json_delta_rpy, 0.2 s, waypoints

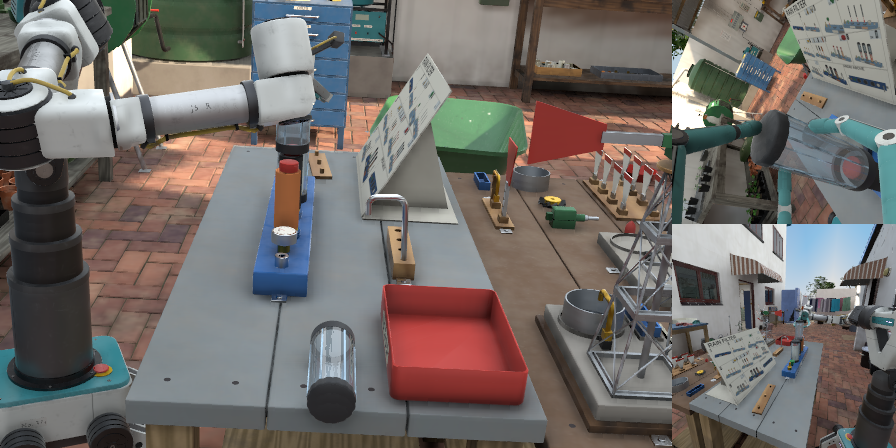R 394 -362 292, 41 85 -33, -15 -30 -94, 58, tips 0 -33 198, 31 19 199, -32 19 199. Base. Camera -129 -1680 574, 40 85 -36, 91 -40 6

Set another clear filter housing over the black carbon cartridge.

{"arm": {"position": {"x": -0.7, "y": 0.1, "z": -37.3}, "grip": 0.25, "thumb": {"thumb_x": 0.0, "thumb_y": 21.3, "thumb_z": -5.0}, "index": {"index_x": -36.8, "index_y": -17.5, "index_z": -12.0}, "middle": {"middle_x": 36.8, "middle_y": -17.3, "middle_z": -12.9}}, "base": {"forward": 0.0, "left": 0.1, "turn_left": 0.0}}
